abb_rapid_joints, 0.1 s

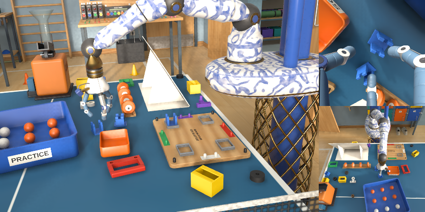R joints -18 70 -23 57 25 59 68, 665 79 83, -1 -1 -100, 30 -95 1, 62, tips 0 -39 147, 33 19 147, -34 19 147. Torso joints 591. Base. Camera 604 1261 566, -13 -92 -37, -99 16 -5
MoveAbsJ [-18.4,69.7,-23.5,56.5,25.2,58.9,68.3], vmax, fine, tool0;
g_MoveTo 61.6;
Set_thumb [0.0,-39.2,146.6];
Set_index [33.4,19.4,146.7];
Set_middle [-33.5,19.2,146.5];
Set_torso [591.3];
Set_base [0.0,0.0,0.0];

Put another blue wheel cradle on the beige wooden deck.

MoveAbsJ [-16.2,74.6,-23.3,47.6,25.2,61.7,69.4], vmax, fine, tool0;
g_MoveTo 61.5;
Set_thumb [0.0,-39.5,146.5];
Set_index [33.1,19.4,146.7];
Set_middle [-33.8,19.2,146.5];
Set_base [-0.2,0.0,0.0];
